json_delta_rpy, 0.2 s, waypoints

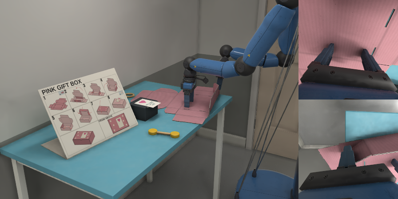R 405 -183 45, 14 0 -99, 0 100 0, 0. L 529 39 15, 0 0 -100, -1 100 0, 80. Base. Camera 95 1749 697, 34 -87 -35, -93 -36 -2

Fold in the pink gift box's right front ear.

{"right": {"position": {"x": 29.9, "y": 27.7, "z": 5.5}, "rotation": {"roll": -0.2, "pitch": 0.1, "yaw": 0.0}}, "left": {"position": {"x": -1.6, "y": 1.5, "z": -14.3}, "rotation": {"roll": 0.0, "pitch": 0.3, "yaw": -0.3}}}
